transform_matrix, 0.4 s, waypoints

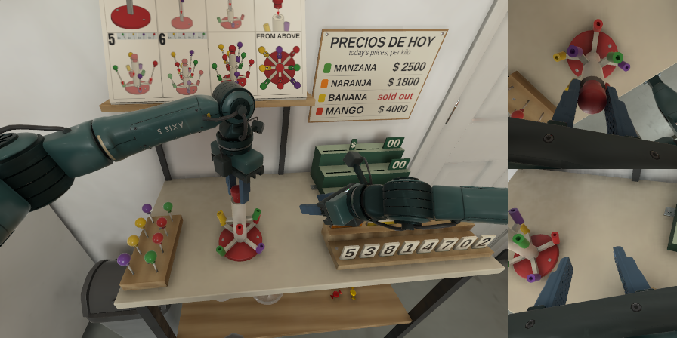R 475 -184 135, 66 39 -64, 51 -86 0, 52. L 481 -2 176, 1 0 -100, -77 -64 -1, 30. Base. Head -5 35. Camera 117 -8 500, 81 -7 -58, -8 -100 0
right matrix: 0.554 0.506 0.661 0.475 0.323 -0.862 0.390 -0.184 0.767 -0.002 -0.641 0.135; gripper: 0.052
left matrix: 0.642 -0.766 0.009 0.481 -0.766 -0.643 -0.001 -0.002 0.006 -0.006 -1.000 0.176; gripper: 0.030
base: 0.000 0.000 0.000
head: -0.083 0.614

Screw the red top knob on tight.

right matrix: 0.554 0.506 0.661 0.474 0.323 -0.862 0.390 -0.183 0.767 -0.002 -0.641 0.136
left matrix: 0.547 -0.837 0.008 0.481 -0.837 -0.547 0.001 -0.002 0.003 -0.007 -1.000 0.176; gripper: 0.025
